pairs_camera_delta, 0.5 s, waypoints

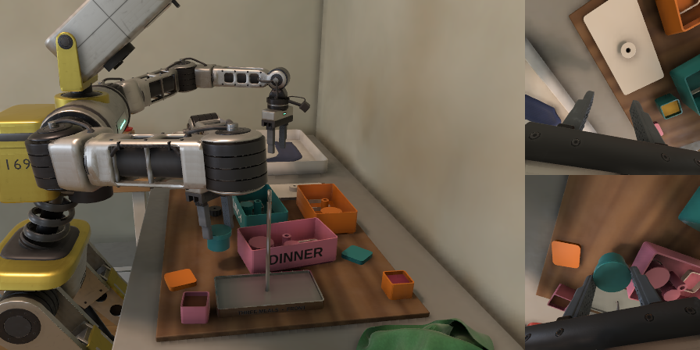R -93 111 946, 10 96 25, 62 -25 74, 53. L 44 -87 1395, -1 94 34, -53 28 -80, 56. Base. Camera 1310, 2 -94 -34

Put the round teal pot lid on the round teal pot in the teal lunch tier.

R: position x=+23 y=-53 z=+73 rotation rx=-0.1 ry=+17.2 rz=+6.4 grip=-10 | L: position x=+0 y=+0 z=+0 | base forward=+0 left=+0 turn_left=+0.0
